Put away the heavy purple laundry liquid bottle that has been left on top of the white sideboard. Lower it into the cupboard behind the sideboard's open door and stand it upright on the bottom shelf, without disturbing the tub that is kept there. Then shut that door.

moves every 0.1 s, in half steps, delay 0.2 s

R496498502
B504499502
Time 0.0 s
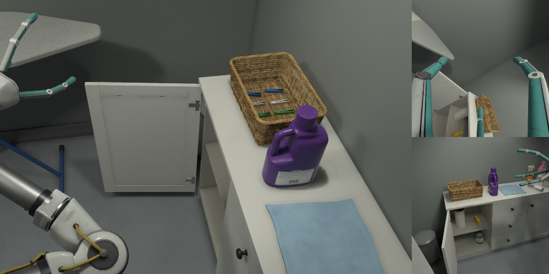C547 R408663462522511597589457485175t500404700i583548700m417548700e457701350

B514497508
B528493517
B541490524
R504500498 B551488530
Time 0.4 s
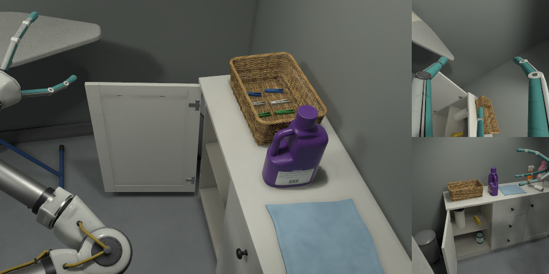C547 R410663464520511597589457487175t500404700i583548700m417548700e463701354

B557488533
B559488535
B558488534
B553489531
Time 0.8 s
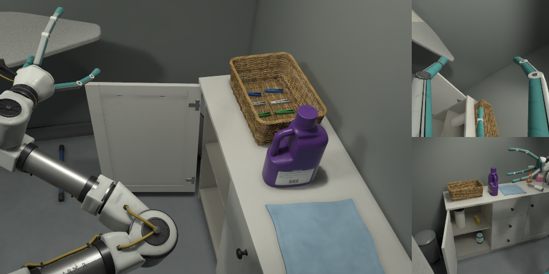C547 R424663471510511599590457495175t500404700i583548700m417548700e487701367

B544491526
B532493519
B519496511
hold
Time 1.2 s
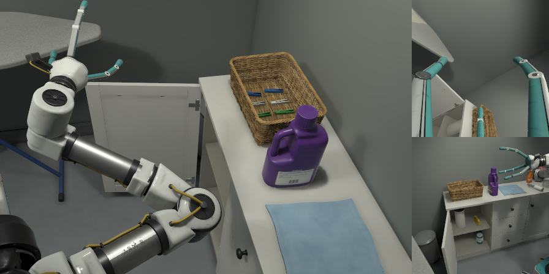C547 R434663479502511599591458503175t500404700i583548700m417548700e505701381

hold
hold
hold
hold
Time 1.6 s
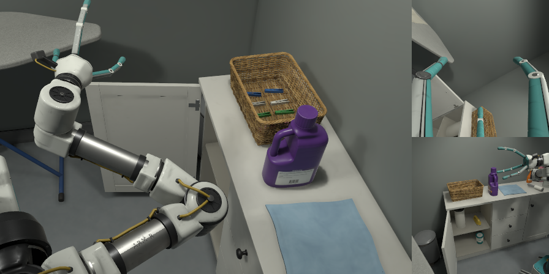C547 R434663480501511599590457504175t500404700i583548700m417548700e506701382

hold
hold
hold
Rt500494498i495497500m505497500
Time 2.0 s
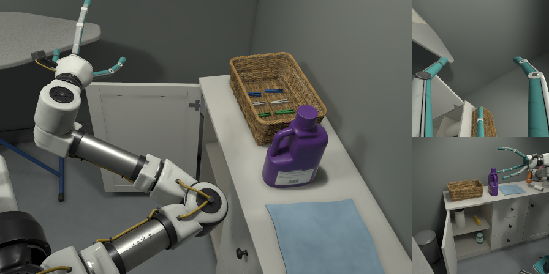C547 R435663480501511599590457503175t500404700i583548700m417548700e506701382

Rt500477490i491495502m509495502
Rt500474488i475486507m525486507
Ri475486506m525486506
Ri475485504m525485504
Ri476486502m524486502
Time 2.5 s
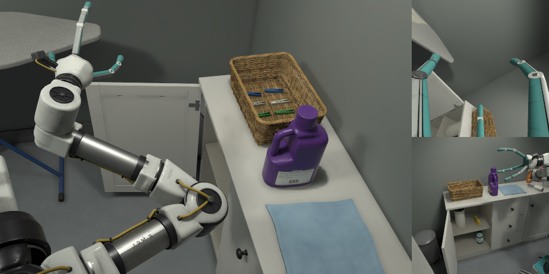C547 R435663480501511599590457503163t500378688i561536705m439536705e506701382

Ri479488500m521488500
Ri483491498m517491498
Ri490494497m510494497
Ri492495497m508495497
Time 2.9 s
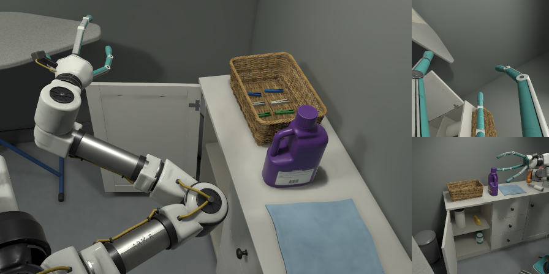C547 R435663480501511599590457503122t500377687i534520706m466520706e506701382

Ri492495496m508495496
Ri492496496m508496496
Ri494497497m506497497
hold
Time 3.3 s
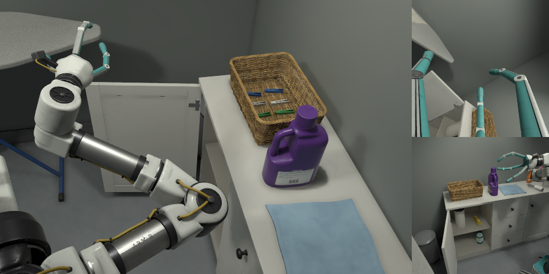C547 R435663480501511599590457503108t500377687i525514702m475514702e506701382

Ri499499499m501499499
R494498501
R492498503
hold
hold
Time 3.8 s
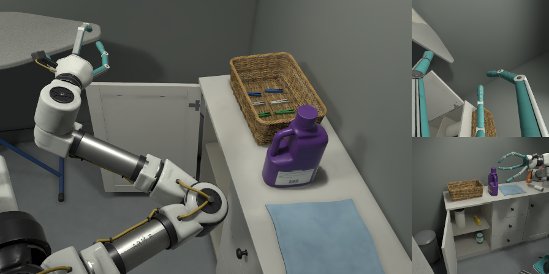C547 R434663480501511599590457503101t500377687i521512699m479512699e506701382

hold
R498498500
hold
R508502495
R523508488498498500500
R546516478
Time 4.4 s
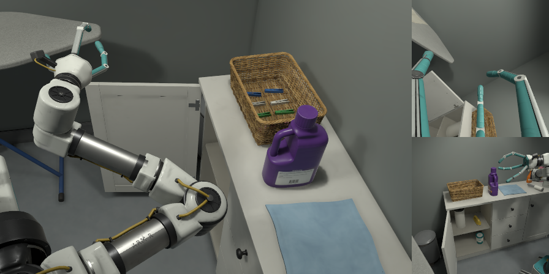C547 R434663480501511599590457503101t500377687i521512699m479512699e506701382

R569522468498496500500e550536413
R589528458496494500500e558542386
R602530451496492502500e560546362
R610534448494492503500e553546349
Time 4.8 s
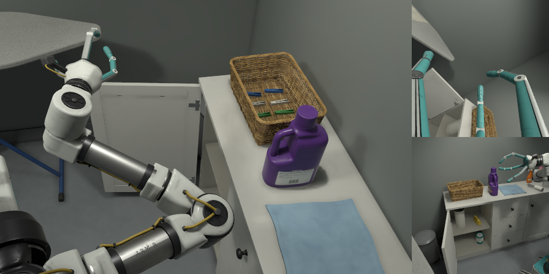C547 R443666476500512599590458505101t500377687i521512699m479512699e514707369

R614534447496494502500e542540342
R614536449494494503500e532530340
R614536451494496503500e522520341
R614536453494496503500e514510344
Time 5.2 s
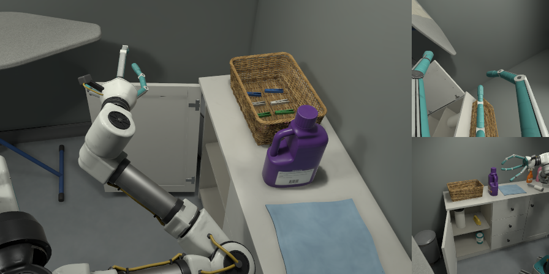C547 R463672467495515599591459510101t500377687i521512699m479512699e522714342

R616536455494498503500e506500349
R616536455494498505500e499490357
R617536457494498505500e494480366
R617536459494498505500e491472378
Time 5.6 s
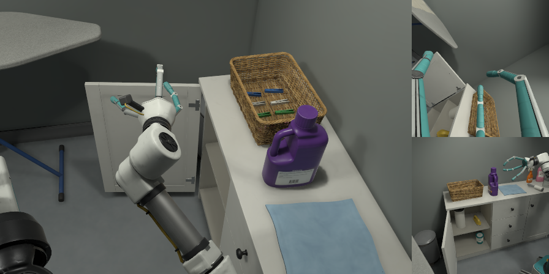C547 R487680458492518598591462514101t500377687i521512699m479512699e524715317

R619536461494500505500e488466393
R619534463495502507500e486462407
R619534463493502507500e487460421
R617536465493504507500e486466437
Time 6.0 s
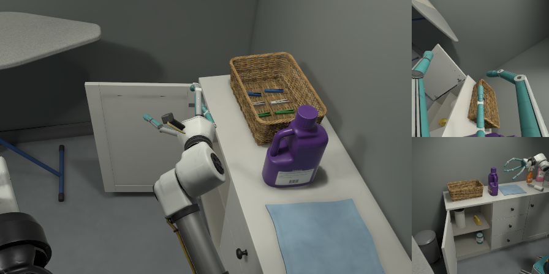C547 R508687451491521597592465516101t500377687i521512699m479512699e523709297

R620538467493504507500
R620536469493506509500
R618536471493506509500
R618536473493508511500
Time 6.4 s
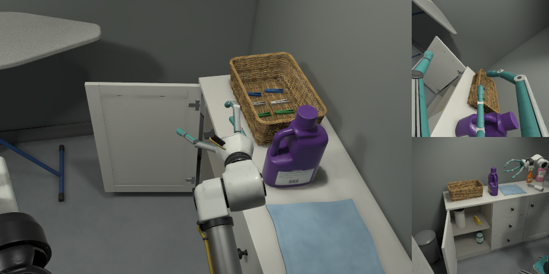C547 R530694445492525597594470515101t500377687i521512699m479512699e521704289

R618536475493508511500
R618536477493510511500
R621536479493510511500
R621536483493512511500e511504527
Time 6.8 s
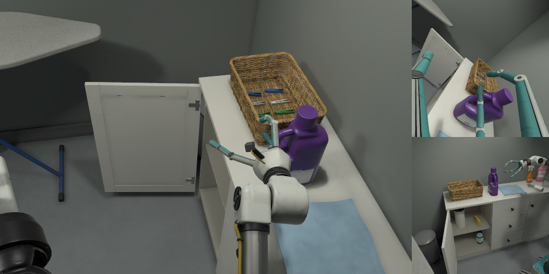C547 R552701440495528596597477512101t500377687i521512699m479512699e521705289

R621536485493514513500
R619536487493516513500
R621536489491518515500
R618534491493518515500
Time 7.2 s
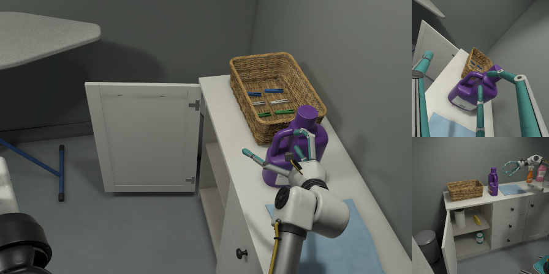C547 R575708437499531595599485505101t500377687i521512699m479512699e523706295

R612532496493518515500
R598530497495518512500
R586524500495518511500e511486555
R570518500495516509500
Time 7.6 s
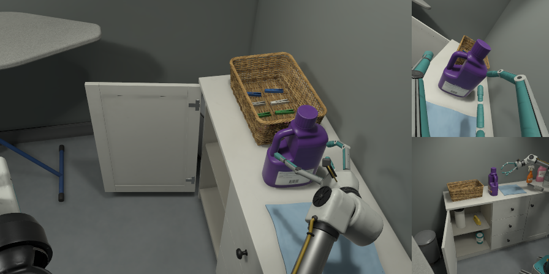C547 R593714436505535594600493497101t500377687i521512699m479512699e525705305

R554512501497512506500
R534510501499508506500
R520504500
R508500499
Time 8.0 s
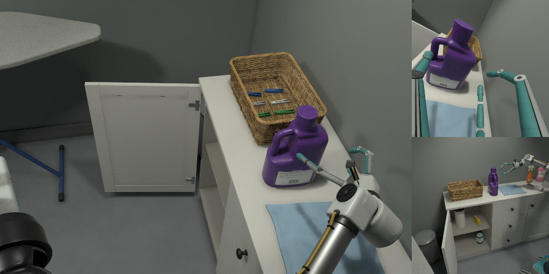C547 R606718436510537592599499489101t500377687i521512699m479512699e527703313

hold
hold
hold
hold
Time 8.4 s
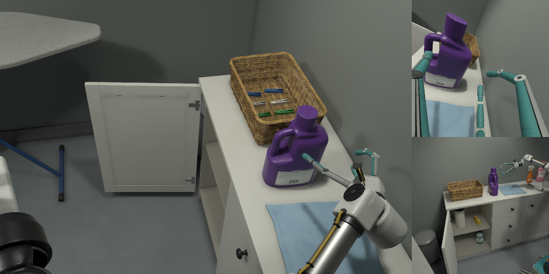C547 R609719436511538592599500488101t500377687i521512699m479512699e527703314

hold
hold
R496496500
R496494500
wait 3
R487500511498502500500
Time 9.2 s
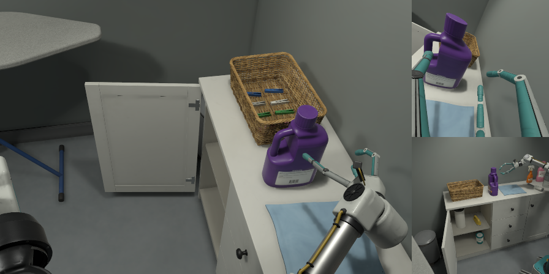C547 R609718436511538592599500488101t500377687i521512699m479512699e527703314

R476506524498504500500
R466514543498504500500
R465518557498504500500
R467526573
R472530585e501510554
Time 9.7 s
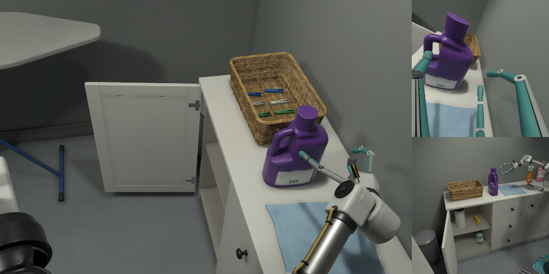C547 R605720440513539591599500486101t500377687i521512699m479512699e527704314

R476536591
R480534588
R483528574
R485520558
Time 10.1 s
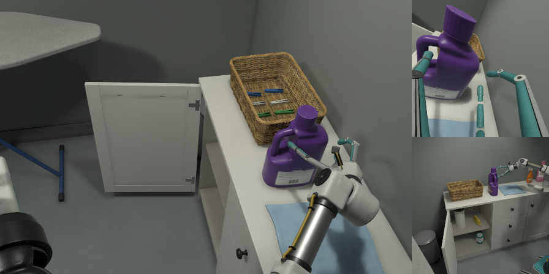C547 R601727457513539591599501485101t500377687i521512699m479512699e527706324

R489512537
R492508523
R495504512t500503501
Rt500505502
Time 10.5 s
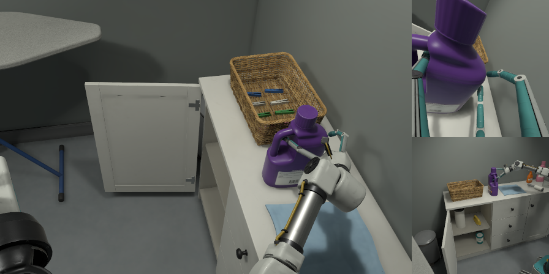C547 R599730464513539591599500486103t500375686i521512699m479512699e526707331

Rt500507503
Rt500507504m499500501
Rt500506504
Rt500526513i498499500m502498500
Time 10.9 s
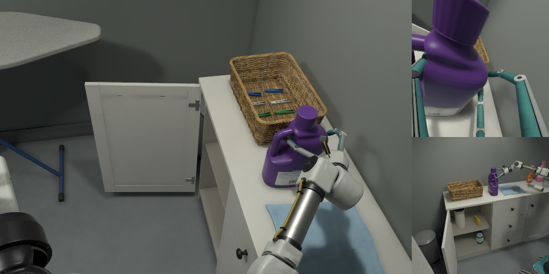C547 R598731465513539591599500486101t500378687i521512699m479513699e526708331

Rt500525512i496498500m505496499
Rm505495499
Ri501500500
hold
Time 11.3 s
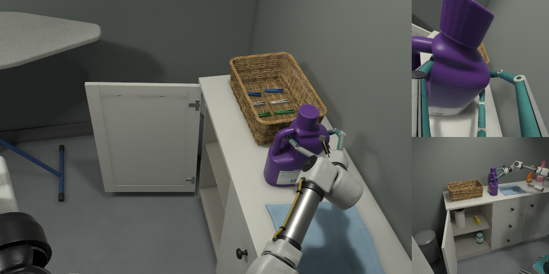C547 R598730466513539591599500486093t500391694i519513700m479518701e526708332

hold
Rm505491499
Rt500513505i499498499m502492498
Rt500531510i479486492m522481490
Rt500549512i460476481m541470478
Rt500562511i449468469m553461466
R500494498i453466469m542461471
R500488498i459463470m525462479
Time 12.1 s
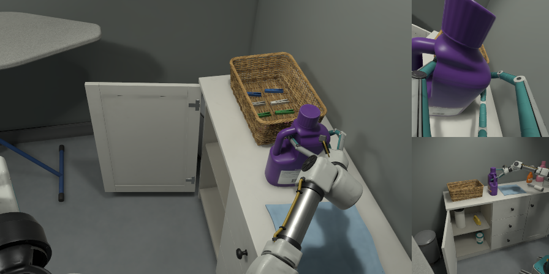C547 R598730466513539591599500486080t500399697i512514698m494518697e526708332

R502476498i461463471m522462481
R500464498t501554509i462462472
R498452496t501554510i464462473m523463481
R496442496t501554509i467462473m524463480
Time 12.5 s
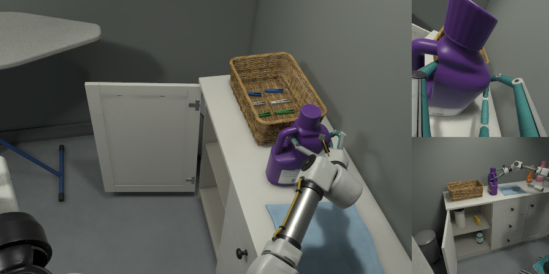C547 R599730466514539591599499485074t500401697i507514697m499516696e526707331

R494440497t500556509i464468472m535466473
R492448499
R489462495
R492474497e501486512
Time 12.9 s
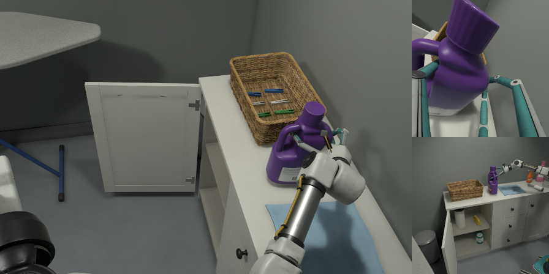C547 R599724466515539591599497485074t500402697i503515697m496516696e527705330

R493476495499500512500e499486514
Re500490518
R494486497499500512500e497494516
Re499494512
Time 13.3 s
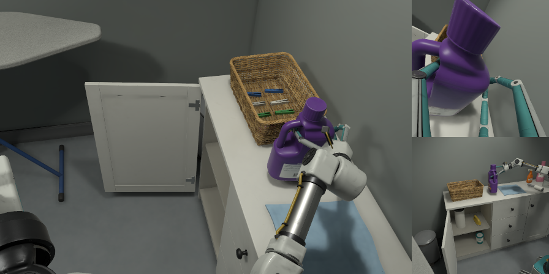C547 R599722466514539591599498486074t500402697i503516697m496517696e527703330

R494486497499502510500
hold
hold
R494486497499500510500
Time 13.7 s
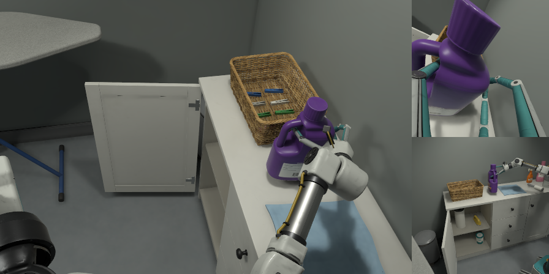C547 R599722466514539591599499485074t500402697i503516697m496517696e527703330

hold
hold
R482486480
R472486460501498508500e499504462
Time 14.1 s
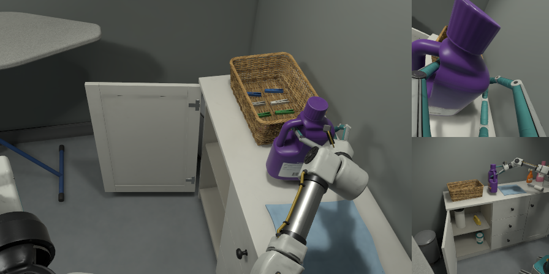C547 R599722466514539591599500485074t500402697i503516697m496517696e527703330

R460486435499496508500e498508434
R454484418499492508500e495506418
R447482404499492510500e491506404
R440484395499490510500e484506395
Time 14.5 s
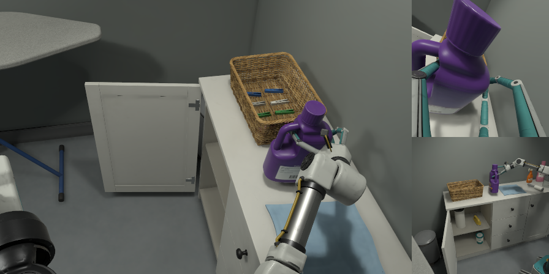C547 R595722459513539591599500487074t500403697i503516697m496517696e527705319

R436482391499490510500e478504392
R434482390499488510500e472502394
R434482390499488508500e468498396
R436484393499490508500e467496403
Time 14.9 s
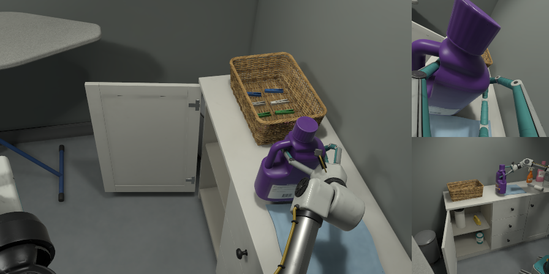C547 R585721441508539592600500492074t500403697i503516697m496517696e524706298

R443484407499492508500e468494417
R455486424499492510500e472494436
R467486445e480496460
R476486462e486496473
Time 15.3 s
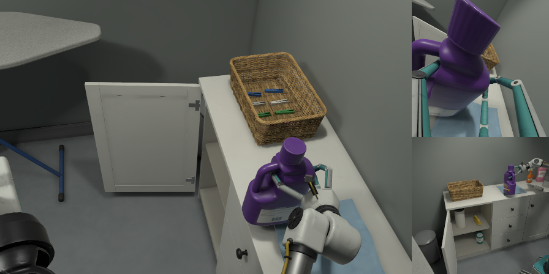C547 R574720421502539592600500498074t500403697i503516697m496517696e518705281

R484488479e493498489
R491486491499498508500e500498498
Re502500504
hold
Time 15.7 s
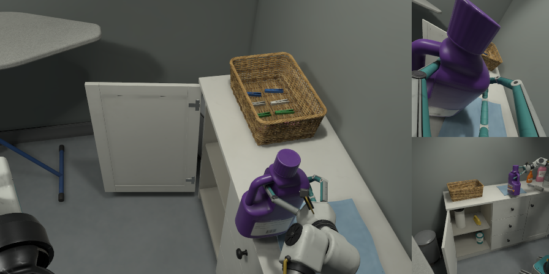C547 R571720417500538592600500499074t500403697i503516697m496517696e515705277

R496486498497500508500
hold
hold
hold
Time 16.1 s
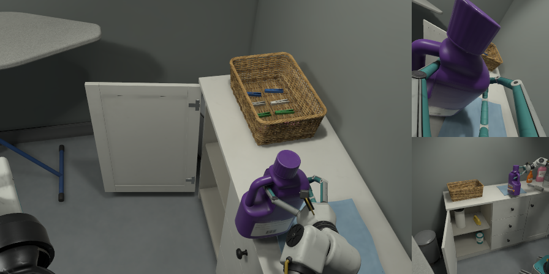C547 R571720417500539592600500500074t500403697i503516697m496517696e516704277

B500502505
B499504514
B499508524
B499511533
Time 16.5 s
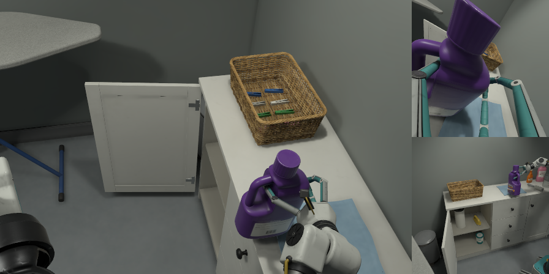C547 R571720418499539592600500501074t500403697i503516697m496517696e517704279

B498514542
B498517551
B497519558
B497521564
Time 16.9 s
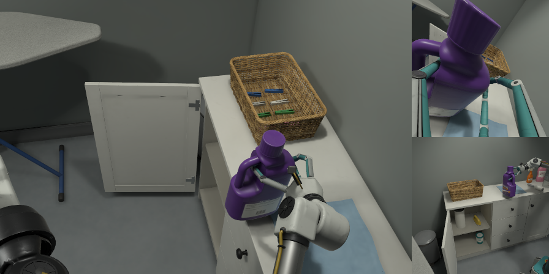C547 R560720441489539591599500513075t500403697i503516697m496517696e522704300

B496523570
B496524575
B496525578
R495488494497502508500 B496525580
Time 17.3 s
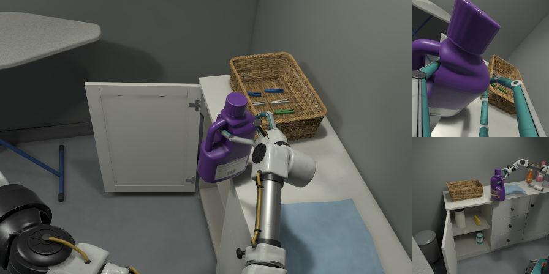C547 R534720480471539587595500532075t500403697i503516697m496517696e525704335

B496526580
R495488494497500508500 B495526580
R497486494497500508500 B496526578
B496524575
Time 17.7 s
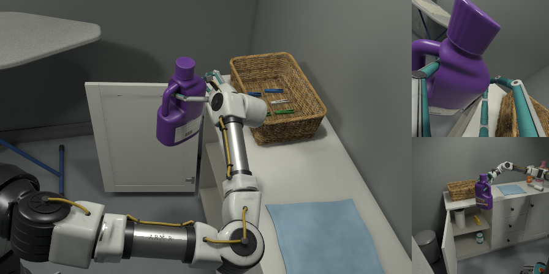C547 R488720523448539576583500556075t500403697i503516697m496517696e520704375

B496523571
B496521566
R499486492495500507500 B497519560
B498517552
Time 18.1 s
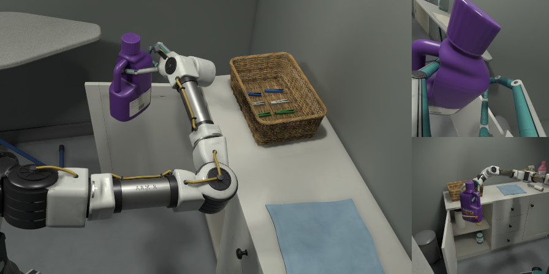C547 R444720547433538564569500573075t500403697i503516697m496517696e507705409

R501488494495500507500 B498514544
B498511535
R501486492494500505500 B499508526
B500505516
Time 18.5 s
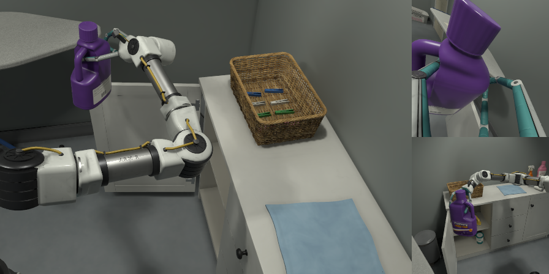C547 R416720556425537555559500581075t500403697i503516697m496517696e495705429

hold
hold
hold
hold
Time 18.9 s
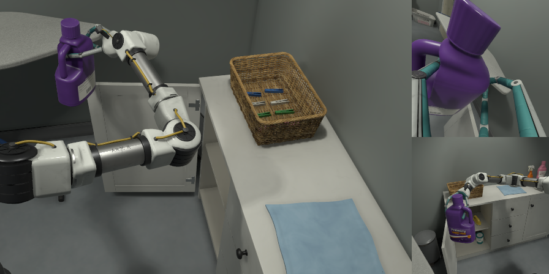C547 R407720558423536552556500583075t500403697i503516697m496517696e493705433

R496486496492500501500
R494486497490500501500
R495486494490500499500
hold
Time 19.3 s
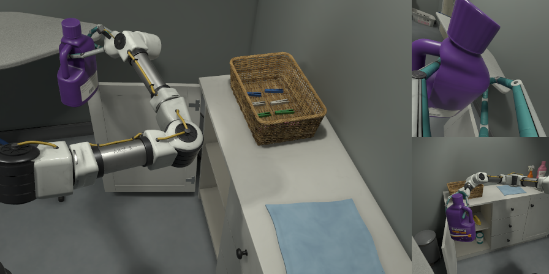C547 R408720558423537552556500583075t500403697i503516697m496517696e493705433

R499488494490500501500
hold
hold
hold
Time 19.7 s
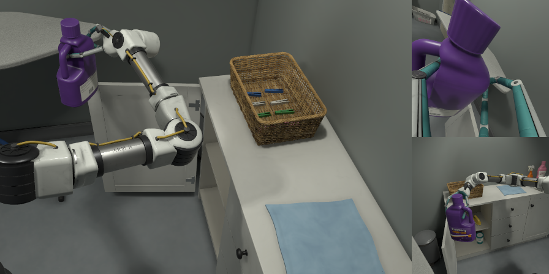C547 R408720558423539551556500583075t500403697i503516697m496517696e492705434

hold
R513492489
R528498481492502503500
R552508473492506503500
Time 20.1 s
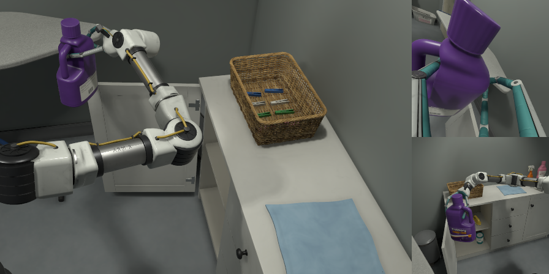C547 R408720558423539551555500583075t500403697i503516697m496517696e492705433

R569514466492508503500
R591520458492510503500
R604524452492510503500
R612528450492510503500
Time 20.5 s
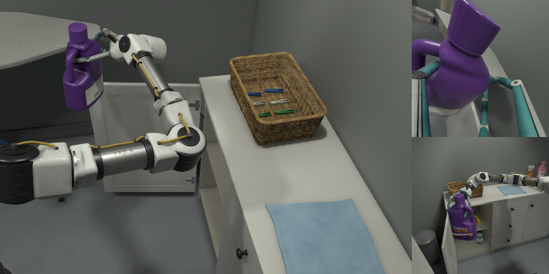C547 R419725554425538554559500581074t500403697i503516697m496517696e497705424

R614530447492510503500
R612534450490512503500
R608540452490514503500
R602548457492516503500
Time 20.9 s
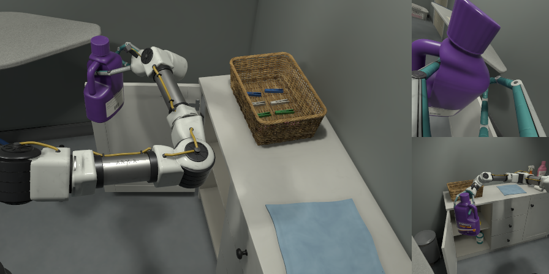C547 R440733546429539559564500577075t500403697i503516697m496517696e501703410

R597560461492518503500
R591572468492520503500
R582580472492522503500e503496472
R570590478492524505500e501506484
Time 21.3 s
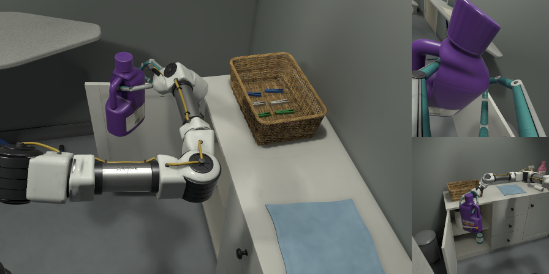C547 R456743541435539565571500571075t500403697i503516697m496517696e503700401

R561596482492526505500e497518492
R551604489492528505500e494532503
R544608494492528505500e493542509
R538612497492530503500
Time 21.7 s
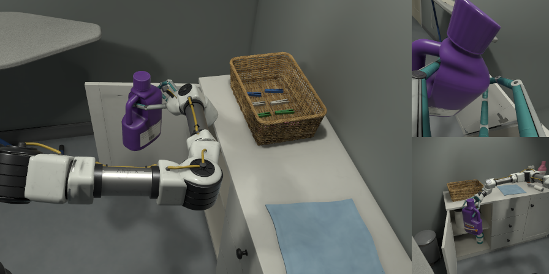C547 R470761539446539574581500559075t500403697i503516697m496517696e503702398

R534610497492534505500
R529606491492538505500e481578492
R527598484494542505500e478584484
R526588480494546505500e479568488
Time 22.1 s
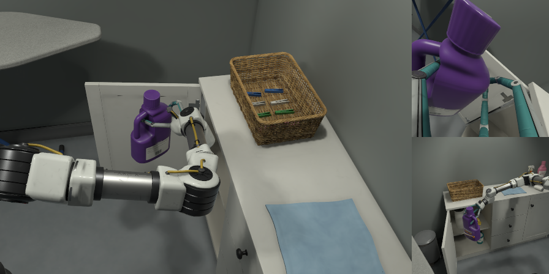C547 R479784540461540583590500543075t500403697i503516697m496517696e501711398

R524574478496548504500e486544503
R520556480498548504500e491536513
R518554478494552505500e493536513
R518554474492558505500e487538511
